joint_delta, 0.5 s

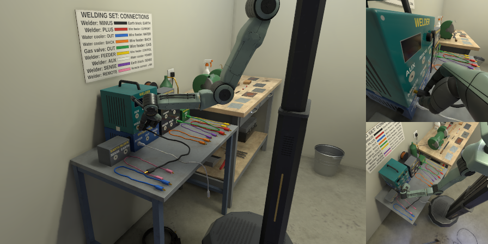R joints -37 17 73 -44 -91 138, 613 186 947, 52 5 -85, -2 -100 -7, 7, tips 23 37 149, 21 72 150, 8 54 76, -13 52 67. Torso joints 836. Base. Camera -163 1213 1480, 43 -83 -37, -89 -46 0

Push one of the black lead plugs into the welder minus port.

R509529459500512504493t504540482i508460479m500500499r500500499 B500500500
